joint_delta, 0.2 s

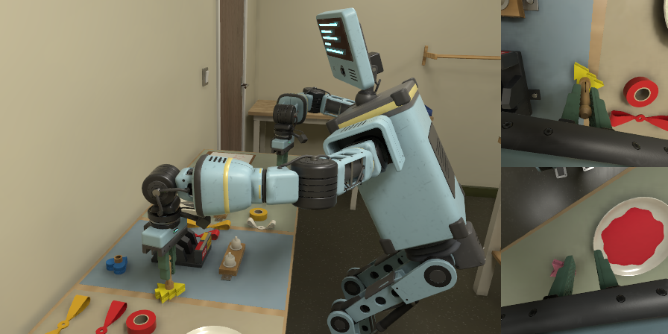R joints 129 13 -91 107 -82 88 -86, 405 10 78, 0 0 -100, 0 100 0, 30. L joints 4 97 21 66 98 -87 -14, 395 720 61, 0 1 -100, -13 99 1, 13. Torso joints 363. Base. Camera -82 1304 575, 41 -85 -34, -90 -44 2

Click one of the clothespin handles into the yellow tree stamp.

R501501501501500500501500 L506498500501498492500513 B500500500
